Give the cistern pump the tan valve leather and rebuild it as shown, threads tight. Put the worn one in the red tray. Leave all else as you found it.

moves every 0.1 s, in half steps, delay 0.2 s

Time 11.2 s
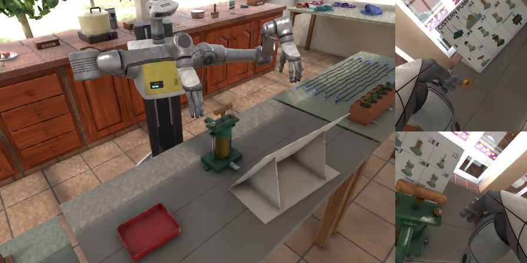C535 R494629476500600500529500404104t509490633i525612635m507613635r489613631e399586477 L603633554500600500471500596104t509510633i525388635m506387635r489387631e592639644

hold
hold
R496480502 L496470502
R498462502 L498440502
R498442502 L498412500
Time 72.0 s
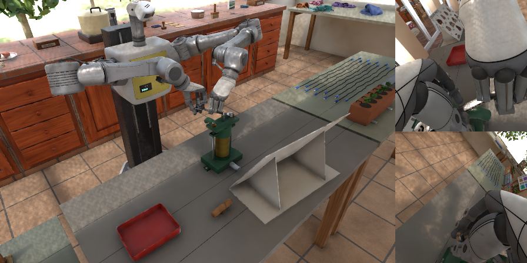C535 R495645494513599488569500573006t517540634i526561636m507561636r489544571e391587452 L512643487481598505539503592006t517465622i518434624m507453580r489457571e561590591

Lt500501500i500505500
Ri500499500 Lt500499500i500502499
Lt500496498i500504497m500500499r500500498
Lt501495499i501504497m500500496r500500497
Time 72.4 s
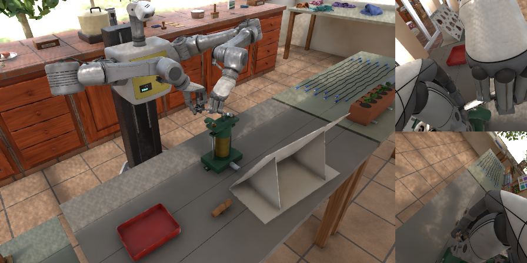C535 R495645494513599488569500573006t517540634i526562636m507561636r489544571e391587452 L512643487481598505539503592001t517463622i519438625m507453580r489457571e561590591

Lt501495498i501504498r500500497
Ri499498499 Lt501494498i501505498m500500497r500500497
Lm500500497r500500497
Lm500500497r500500497
Rt499497500i500502499m500503500 L498498502492500503500t501493498i501506497m500500497r500500497
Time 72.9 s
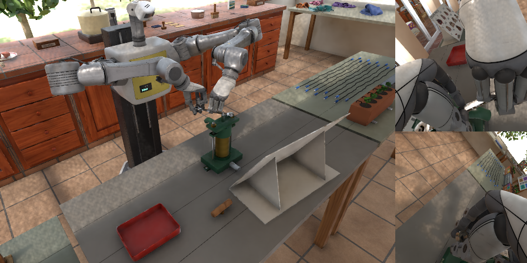C535 R495645494512599488569500573006t517540634i526562636m507561636r489544571e391587452 L512643487481598505539503592000t518462622i519439623m507453576r489457568e561590591

Rt499493500i500506499m500506500 L500498504481500508500t501493498m500500497r500499497e512514525
Rt499493500i500508500 L500496506479500508500
Ri500505501 L500494506488500505500t501494498i501506498m500500497r500499498
R496500500t500499500 L496494502t500495498i501505498m500500497r500499498
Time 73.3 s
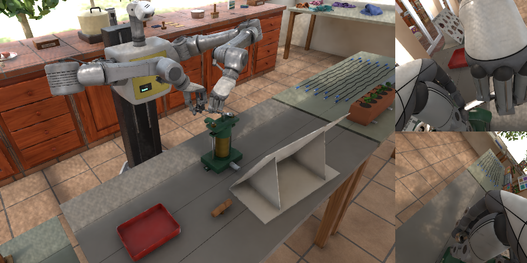C535 R495645494513599488569500573011t516536634i525563634m507564635r489544571e391587452 L512642487479598499539510592000t518462622i519439624m507452572r489456564e562591593

R492500497t500501500 L494494498500496502500t500497499i500503499m500499498r500499499
R490498501 L490494501500498500500m500500501r500499501
R491498509 L490496507498504500500m500500503r500500502
R491498509 L488498507r500500502
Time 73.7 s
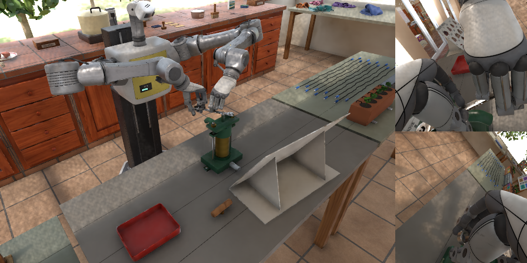C535 R495645493512599488569500573019t516533634i525568635m507567636r489544571e390587452 L512642487476597494538515591000t518461622i519439624m507452569r489455562e563591596

R490498503 L488498503500500500500m500500502
R488498499 L486496501
R486500501 L486496503t500497499m500500501r500500501
R488500503 L490498505i501504498
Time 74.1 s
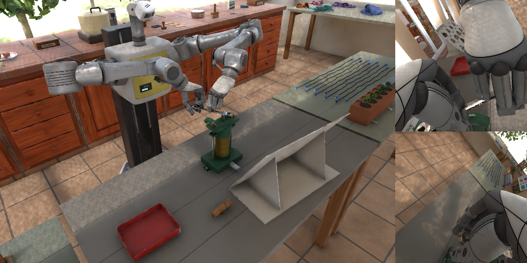C535 R493645494513598488569500573019t516533634i525568635m507567636r489544571e389587452 L510642487476597493539516591000t518461622i519439624m507452572r489455564e563591596

Lt500496498i501505497m500500499r500500499
Lt500495498m500500498
Lt500494498i501506497m500499497r500499497
Lt500493498i501507497
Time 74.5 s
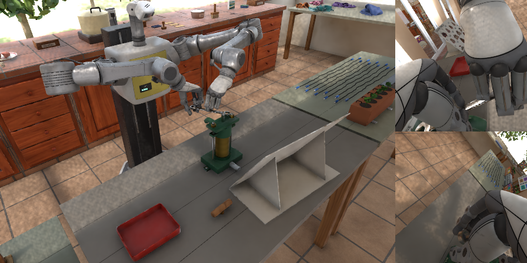C535 R491645494513598488569500573019t516533634i525568635m507567636r489544571e387587452 L508641488477597493539515591000t518461622i519439624m507452572r489455564e563591595

R494498504 L494498500t500494498m500499498r500499498
R489498511 L488498501t500494498
R483498511 L482498503t500494498
R483498509 L482496503
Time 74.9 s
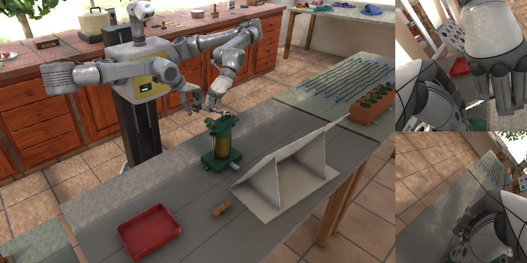C535 R491645494512599488569500573019t516533634i525568635m507567636r489544571e387587452 L508641487476597494539515591000t518461622i519439624m507451569r489454561e563591595

R483498507500502500500 L482496503500504500500
R483498511500504500500e488492503 L480498504500510500500
R483500515500506500500 L478498506500516500500
R483498519500508500500 L477498508500520500500
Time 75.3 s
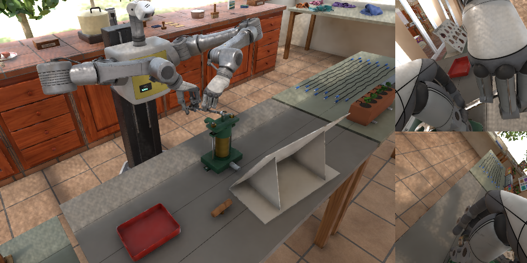C535 R488645496513598488569500572019t516533634i525568635m507567636r489544571e384586452 L505641488476597494539515591000t518461622i519439624m507451568r489454561e562590594

R486498521500510500500 L477498508498524500500
R490498523500510500500 L478498506500528500500
R494500523500512500500 L482498505500528500500t500494498m500500499r500500499
R498500520500512500500 L486498503500530500500t500494498e496524468
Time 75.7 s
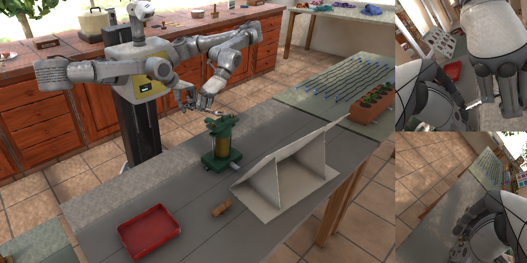C535 R485645499512598487573500568019t516533634i525568635m507567636r489544571e382584453 L501641489476597497552516584000t518461622i519439624m507451568r489454561e562593591

R502498520500512500500 L488498503500530502500t500494498
R507498517500512500500 L492498501500532502500t500494498
R511498515500512500500 L496498498500530500500t500494498
R515500509500512500500 L500498494502530500500t500494498
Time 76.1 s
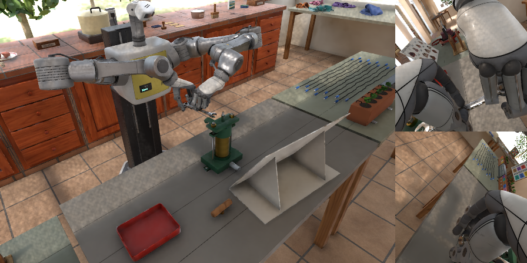C535 R484645503511599486579500562019t516533634i525568635m507567636r489544571e383583453 L498641490476597502568516572000t518461622i519439624m507451567r489454560e562598586

R516498505500510498500e520496502 L501498492502528500500t500494498
R518498499500510498500 L503498490500526500500t500494498
R518498495500508500500 L505498488500522498500t500494498
R517500493500508500500 L507498485500520498500t500494498
